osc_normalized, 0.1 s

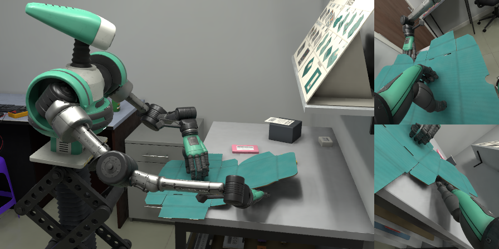R 633 -266 -18, 27 17 -95, 11 97 21, 30, tips 55 104 75, 27 143 97, 4 153 102, -17 145 97, -39 121 88. L 427 -38 18, 2 -2 -100, -41 91 -3, 63, tips 15 -7 124, 21 -86 126, 4 -85 124, -12 -86 121, -28 -88 109. Base. Camera 594 -1384 636, -13 94 -30, 99 13 -1

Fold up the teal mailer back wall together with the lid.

[0.000, 0.000, 0.000, 0.000, 0.000, 0.000, 0.39, 0.000, 0.000, 0.000, 0.000, 0.000, 0.000, 0.000, 0.000, 0.000, 0.000, 0.000, 0.000, 0.000, 0.000, 0.000, 0.000, 0.000, 0.000, 0.000, 0.000, 0.000, -0.29, 0.000, 0.000, 0.000, 0.000, 0.000, 0.000, 0.003, -0.005, 0.007, 0.000, 0.000, 0.000, 0.000, 0.000, 0.000, 0.000, 0.000, 0.000]
